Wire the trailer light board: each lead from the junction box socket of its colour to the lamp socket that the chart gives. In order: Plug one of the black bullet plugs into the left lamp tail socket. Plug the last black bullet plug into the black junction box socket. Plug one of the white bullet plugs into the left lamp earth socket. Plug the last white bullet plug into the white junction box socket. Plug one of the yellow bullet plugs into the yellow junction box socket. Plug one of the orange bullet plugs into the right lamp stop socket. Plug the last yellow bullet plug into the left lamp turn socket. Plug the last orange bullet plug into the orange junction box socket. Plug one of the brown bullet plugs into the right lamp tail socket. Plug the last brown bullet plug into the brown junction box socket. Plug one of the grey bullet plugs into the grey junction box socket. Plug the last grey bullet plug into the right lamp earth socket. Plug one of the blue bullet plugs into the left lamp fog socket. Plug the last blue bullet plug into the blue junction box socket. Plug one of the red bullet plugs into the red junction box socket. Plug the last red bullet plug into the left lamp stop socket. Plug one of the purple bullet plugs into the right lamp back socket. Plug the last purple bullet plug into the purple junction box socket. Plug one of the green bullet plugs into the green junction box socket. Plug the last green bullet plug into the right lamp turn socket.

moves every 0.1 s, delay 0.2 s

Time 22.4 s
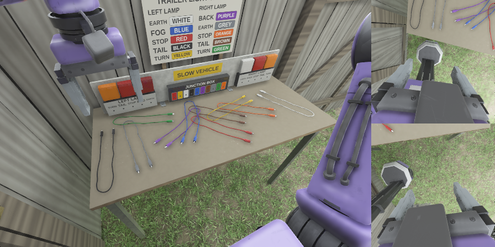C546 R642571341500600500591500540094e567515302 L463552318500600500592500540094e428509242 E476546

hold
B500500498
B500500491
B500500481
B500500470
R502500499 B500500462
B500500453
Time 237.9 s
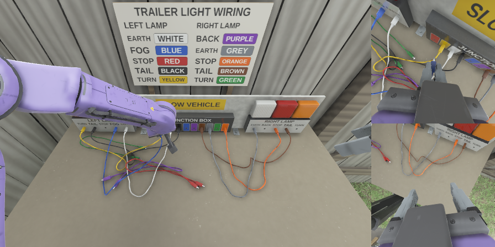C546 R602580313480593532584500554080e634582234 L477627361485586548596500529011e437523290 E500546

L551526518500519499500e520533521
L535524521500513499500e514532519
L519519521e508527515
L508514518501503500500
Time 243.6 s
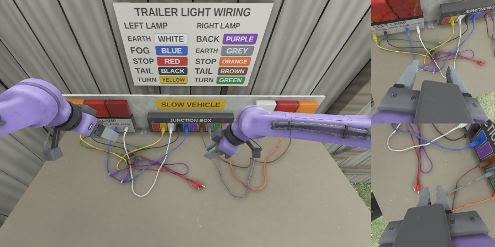C546 R518625335455588511524501597018e612550283 L434596334517590540592499461068e370552252 E500546

R441530513501485503500e451529537 L433469463497510503506e498543472
R454523510501489502500e463527525 L439472466497509502500
R470515506501493502500e475518515 L450477472497507502500
L464483480498506502500
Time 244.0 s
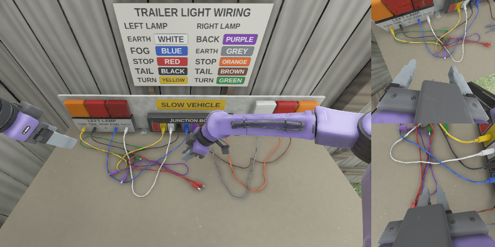C546 R497636339451587502506501600018e595557299 L412586322520591535587500450080e366578241 E500546

L478490487
hold
R500500501
hold
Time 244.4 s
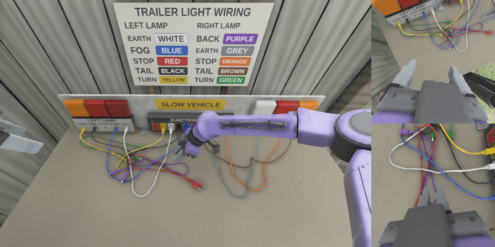C546 R491639340449586500501500600018e589562303 L400580316521592533583500445080e366582237 E500546

L499500500
hold
R500501500
R499507500500498500500
R498514500500496500500
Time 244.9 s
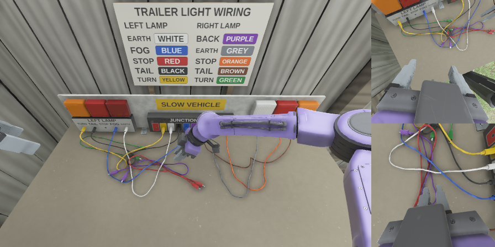C546 R491639340449586501501500600018e588562303 L400580315521592532583501445080e366582236 E500546

R497524501500494500500
R496530501500494500500
R497529501
R497522500
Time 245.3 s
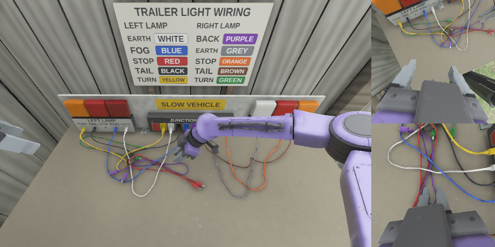C546 R491642341449586499498500600018e587564304 L400580315521592532583501445080e366582237 E500546

R499512499
hold
hold
R500500500
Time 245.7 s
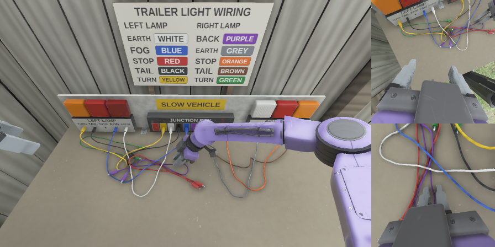C546 R490650341449586497494500600018e585569305 L400580315521592532583501445080e366582236 E500546

hold
R500500501500500500482
R500500500
hold
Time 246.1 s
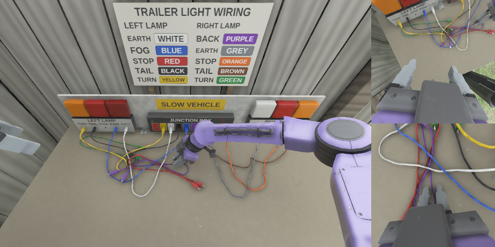C546 R490651341449586497494500600017e585569305 L400580315521592532583501445080e366582236 E500546

hold
R502497500
R505492500
R513487501
R524484501e522494491
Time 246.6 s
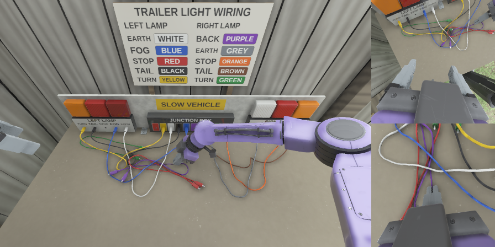C546 R490650341449586497494500600002e585569305 L400580315521592532583501445080e366582236 E500546

R535484502500501500500e530495487
R545487502e537495482
R550489502500502500500e539496479
R553492502e537498478
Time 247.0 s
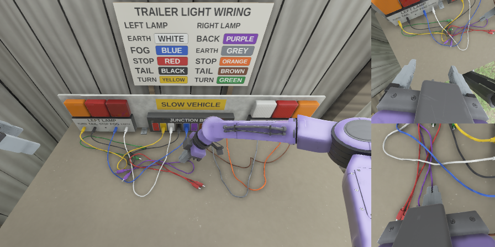C546 R498646341449586498495500600002e591567303 L400580315521592532583500445080e366582237 E500546

R553492502e536499476
R553492503500501499500e534500475
R553492503500502500500e533500473
R553492503e531503473
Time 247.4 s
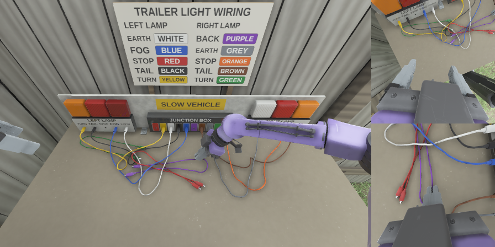C546 R515643342449586499497500600002e603566296 L400580315521592532583500445080e366582237 E500546

R554493503
R554493503499501500500
R554494503
R553493503
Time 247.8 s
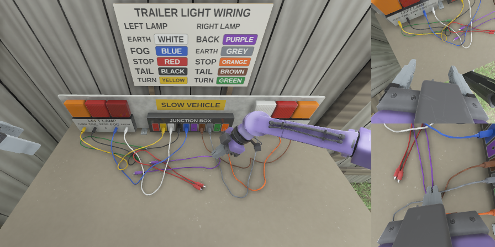C546 R532641343449586500498500600002e614567286 L400581315521592532583501445080e366583236 E500546

R553493503500501499500
R553493503
R552494503e515506477
R551497503500501500500
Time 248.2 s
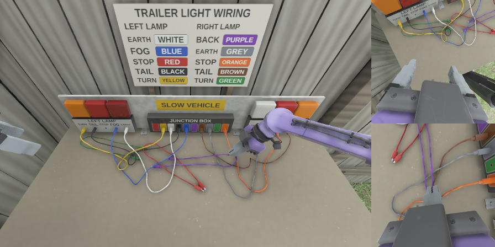C546 R549639344449586500500500600002e621568278 L400581315521592532583500445080e366583236 E500546

R548501503
R546505503
R543509503
R539512503
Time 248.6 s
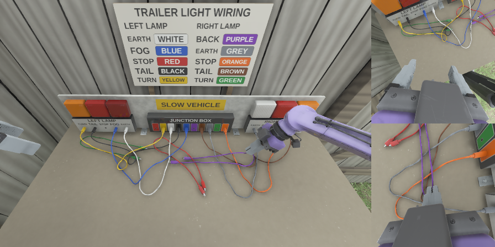C546 R566637345449586500501500600002e626569271 L400580315521592532583501445080e366582236 E500546

R533512503
R525510502
R517507501500501499520
hold
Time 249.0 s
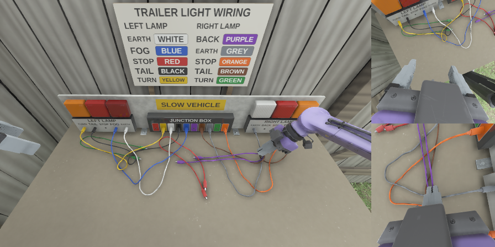C546 R578641346449586500501500600002e627570268 L400580315521592532583501445080e366582236 E500546

hold
R500500500500500500500
hold
hold
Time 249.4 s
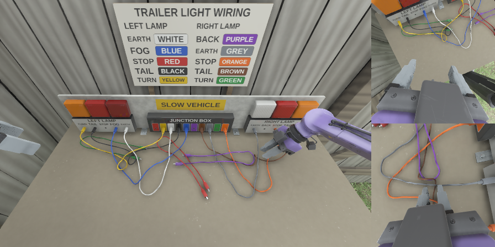C546 R581642346450586501501500600022e627571267 L400580315521592532583501445080e366582236 E500546

R500497500
R501491500
R503483500
R505474500
R505471500
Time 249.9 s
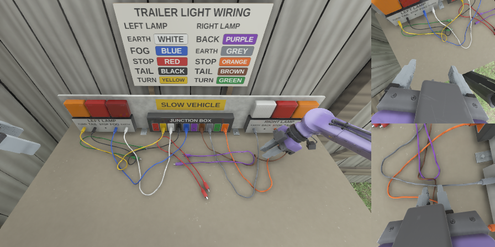C546 R581641346450586501501500600022e627571267 L400580315521592532583501445080e366582236 E500546

R505474500
R503482500
hold
hold
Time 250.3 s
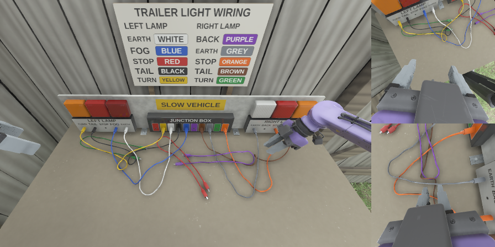C546 R583633346450586501501500600022e628569265 L400580315521592532583501445080e366582236 E500546

hold
hold
R504490493500506499506 L512505500500507500497
R508477486500513498519 L526512501500514499500
R515458474499523497500 L547522502501524499492
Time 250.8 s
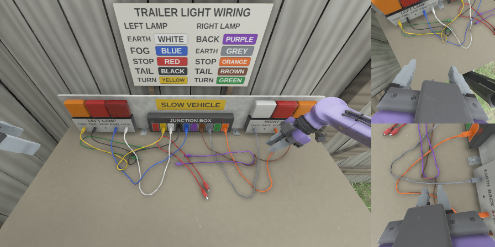C546 R583631346450586501501500600022e628568265 L400580315521592532583501445080e366582236 E500546

R520444465499531496513 L563529502502532499485
R524435458498536495500 L574534502502538498500
R526432456498539495513 L578536502502540498493
R526431455497540495500 L578537502501541497500
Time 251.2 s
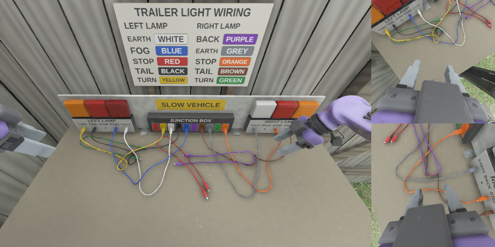C546 R587620339453588510522500598054e632569252 L412586316528592527570500428062e366582238 E500546

R527432456496539496513 L578538502501541497492
R525437458495536496500 L577538502501541497500e511447546
R523445463496532497500 L577538501501541497493
R517458471496524497500 L577538501501541497500
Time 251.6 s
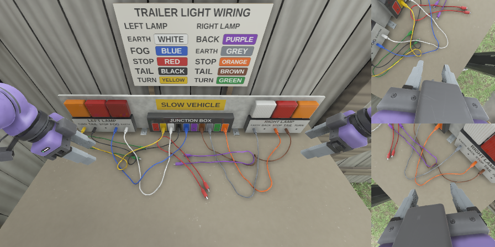C546 R595598325466590526561500579080e634577235 L437598317539591513531500405047e366570246 E500546

R512471480497517498500 L577538501500541496493
R507484489498509499500 L576537502500540496500
L576537502499540496497e557488579
L576537501499540496500e565502577
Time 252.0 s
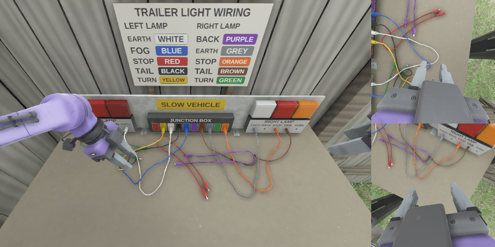C546 R601582315478592532582500557080e634578231 L461610317542591494486500401033e374553266 E500546

L576538500499541497500e572515573
L576538500499541497500
L575537501499541497500
L572536502498539497500
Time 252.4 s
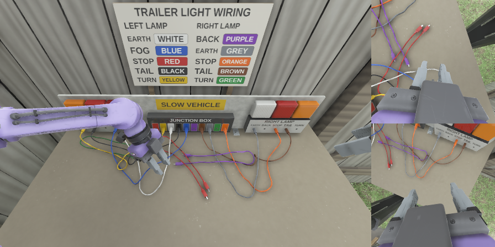C546 R602580313480593532584500554080e634578231 L485622318537589474444499417030e394550291 E500546

L568534502498537497500
L555527500499530498500
L541520499499522498500
L524511499500512499500
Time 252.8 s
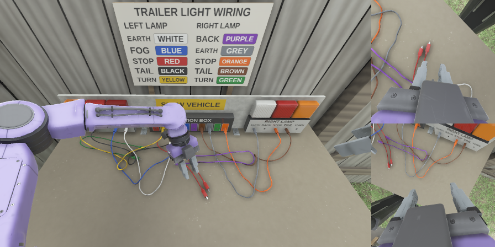C546 R602580313480593532584500554080e634578231 L507634319524587458414499450030e422560307 E500546

hold
hold
hold
hold
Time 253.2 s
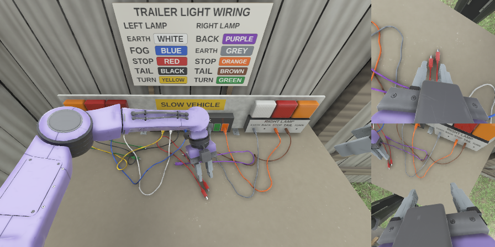C546 R602580313479593532584500554080e634578231 L518639318516587453405500467030e437566310 E500546

hold
L501506500500499500497
L501513499500497500492
L503523497500494500500e498515501
Re500497498 L504529496500491500497e498518501
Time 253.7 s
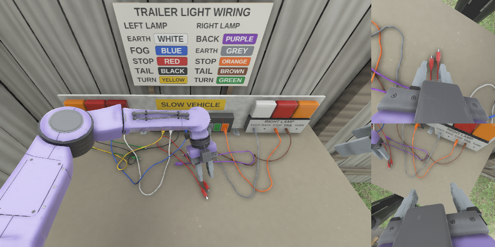C546 R602580313479593532584500554080e634578231 L518639319516587453406500467028e437566310 E500546

L504529496500491500500e498517501
L503523497500493499500
L502514498
L501506499500498500481
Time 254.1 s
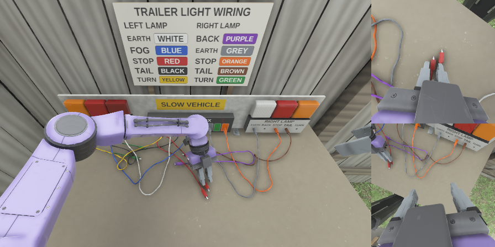C546 R602580313479593532584500554080e634577230 L519647317520587454408500460019e437571310 E500546

L500502500
hold
hold
L500500500
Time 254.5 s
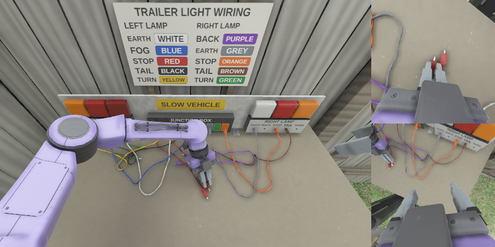C546 R602580313479593532584500554080e634577230 L520651317522587455410500457011e436572311 E500546

L500492500
L500481500500499500500
L500461500499495499500
L500443499498488498500
L501427500496478497500
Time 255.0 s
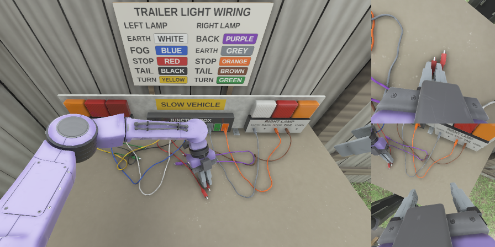C546 R602580313479593532584500554080e634577230 L520649317522587455410500456011e436571310 E500546

L501417500494468495500e460458487
L501412501492462493500
L501409501492458492500
L502408503493457491500
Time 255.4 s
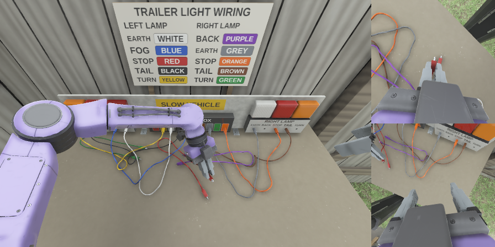C546 R602580313479593532584500554080e634577230 L520628317533585459421501439011e428559308 E500546

L502408503494456490500
L501408504496456490500e465452458
L500408505497456489500
L499408506499457489500
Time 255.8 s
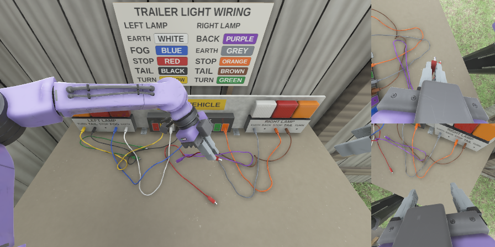C546 R602580313479593532584500554080e634577230 L521599318557578475458501409011e413543299 E500546

L498408507500457489500
L497408507501457489500
L497408507502456489500e507447428
L495408507504456490500e513456432
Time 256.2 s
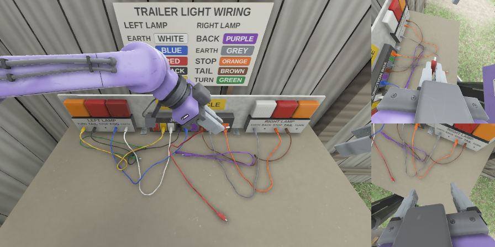C546 R602580313479593532584500554080e634577230 L521569320571570505507501400011e405526282 E500546

L493409507505456490500e518465440
L488418506506458492500e517475453
L481433505505460493500e513485470
L469462503503465496500e500496484
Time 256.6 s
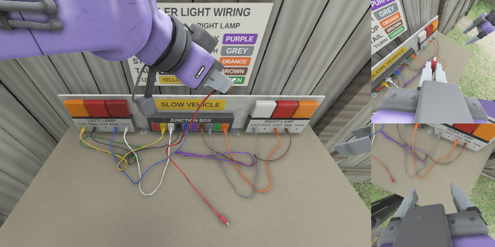C546 R602580314479593532584500554080e634577230 L519539323567561542553501415011e408511261 E500546

L457491502500471499500e485505494
L444522501497477501500e468517505
L436543500494482503500e456529514
L431556499492484504500e449540522
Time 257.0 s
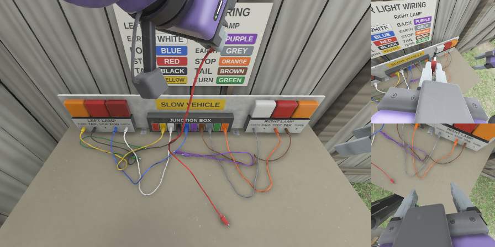C546 R602580313479593532584500554080e633577230 L511523324547556568582500443011e409508253 E500546

L430560500491485504500e449547524
L431559501491485504500e452552523
L433558502491485504500e457551514
L437557506491486504500e464546504
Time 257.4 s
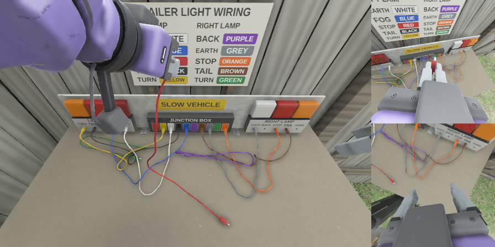C546 R602580313479593532584500554080e634577230 L490538323532561572591500460011e394519258 E500546

L442557512491486503500e471539499
L452559521490488503500
L462562528490489502500
L474570533491491502500
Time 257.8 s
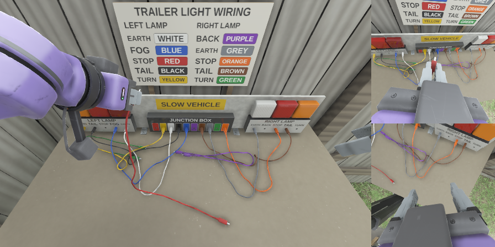C546 R602580313479593532584500554080e634577230 L470555326519568570597500475011e381534261 E500546

L483577534492492502500
L493583533492493501500
L501586532492494501500
L506586532492495501500e520510542
